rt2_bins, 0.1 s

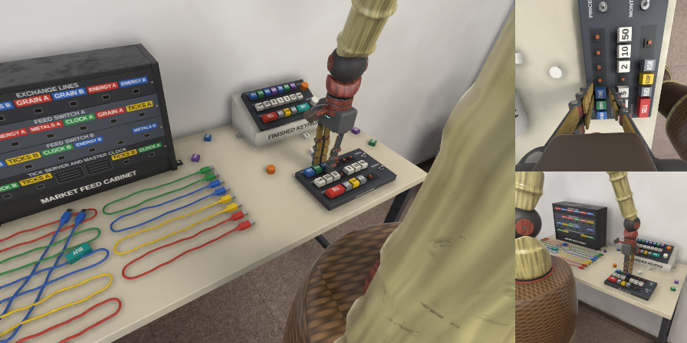R 512 -113 51, -1 1 -100, -97 -23 1, 31. Base. Camera -57 274 570, 72 -24 -65, -29 -96 3

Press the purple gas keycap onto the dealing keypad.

0 129 128 132 128 127 128 194 128 128 128
